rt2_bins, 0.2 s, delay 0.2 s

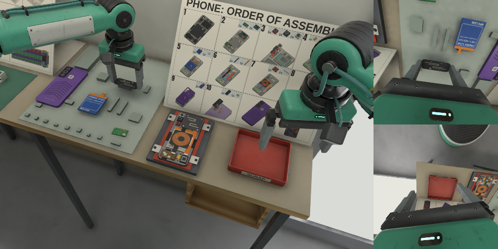R 420 -398 165, 0 0 -100, 0 100 0, 110. L 710 -17 48, -1 0 -100, 30 95 -1, 72. Camera 97 -178 594, 64 -2 -77, 2 -100 5

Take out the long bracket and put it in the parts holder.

0 128 128 128 128 128 128 0 131 130 125 128 128 128 110
